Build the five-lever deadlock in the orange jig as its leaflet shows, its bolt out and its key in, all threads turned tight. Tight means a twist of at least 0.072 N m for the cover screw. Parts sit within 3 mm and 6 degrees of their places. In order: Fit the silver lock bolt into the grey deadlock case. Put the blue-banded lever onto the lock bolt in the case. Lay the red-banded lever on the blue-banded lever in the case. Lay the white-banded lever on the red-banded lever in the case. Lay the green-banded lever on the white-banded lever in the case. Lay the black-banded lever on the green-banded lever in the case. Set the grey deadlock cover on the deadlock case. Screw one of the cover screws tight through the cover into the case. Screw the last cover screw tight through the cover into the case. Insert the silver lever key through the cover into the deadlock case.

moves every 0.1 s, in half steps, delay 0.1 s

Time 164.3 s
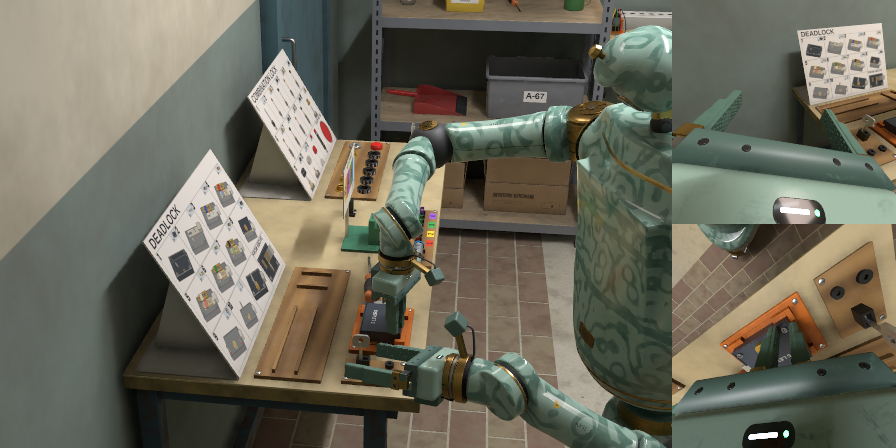C526 R526732618500600500460500408016e546668687 L509694539409507540540530586110e624723512

R501498501501384499500
R501498499501384499500
R501498499500384500500
R500498500500382500500e507526498
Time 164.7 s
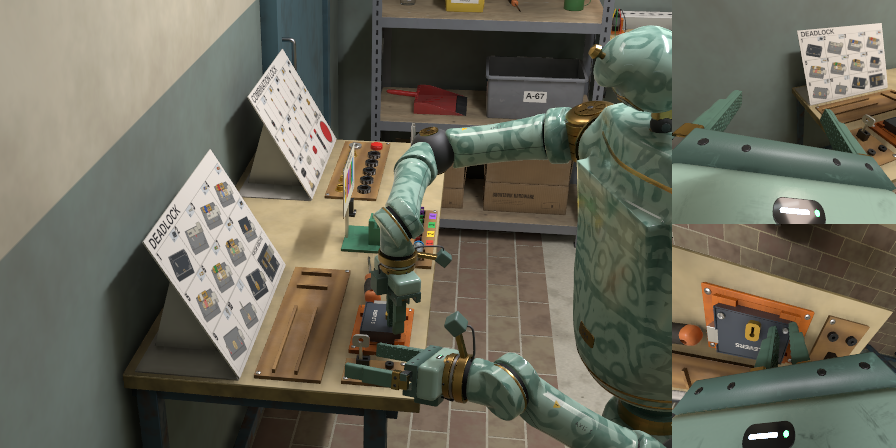C526 R526732618500600500543500410016e547672687 L509694539409507540540530586110e624723512

R500500500501384499500
R500500500501384499500
R501500499501384499500
R503500500501384499500
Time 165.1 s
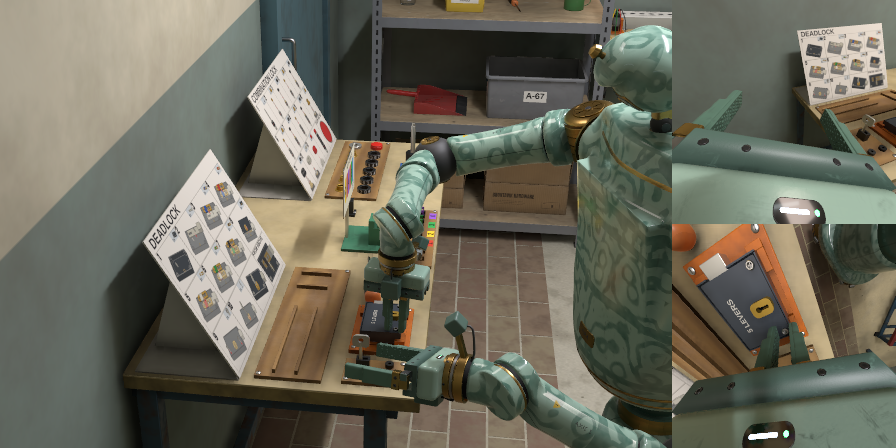C526 R526732618500600500597500474016e548676687 L509694539409507540540530586110e624723512

R501500501499384499500
R500500500499384499500e510526498
R500498500500384500500
R501500499500384500500
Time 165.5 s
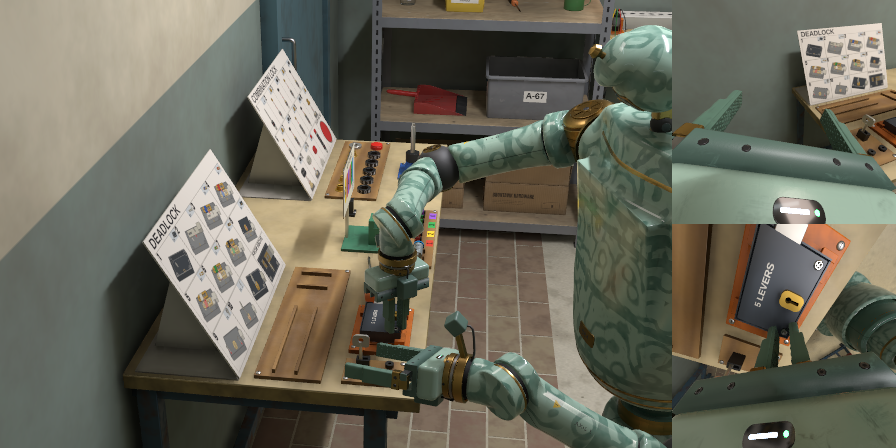C526 R526732618500600500582500557016e550681686 L509694539409507540540530586110e624723512

R500500500500384500500
R500498500500386500500e508524494
R503500500501384499500
R501500499500384500500
